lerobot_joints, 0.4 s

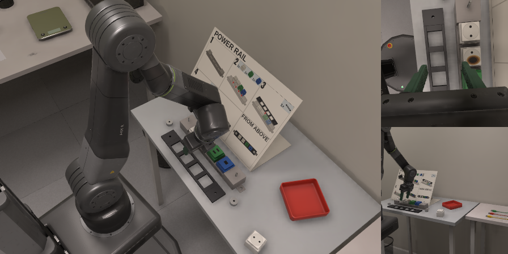R joints 11 26 111 28 47 68, 388 -43 84, 6 34 -94, 99 -16 0, 64. Torso joints 425. Camera -56 -481 1005, 42 44 -80, 72 -69 0
{"j1.pos": 10.9, "j2.pos": 26.4, "j3.pos": 110.7, "j4.pos": 28.4, "j5.pos": 47.0, "j6.pos": 68.2, "grip.pos": 58, "t1.pos": 424.6}

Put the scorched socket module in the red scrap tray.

{"j1.pos": 8.8, "j2.pos": 34.3, "j3.pos": 102.3, "j4.pos": 30.0, "j5.pos": 47.0, "j6.pos": 69.2, "grip.pos": 53, "t1.pos": 424.6}
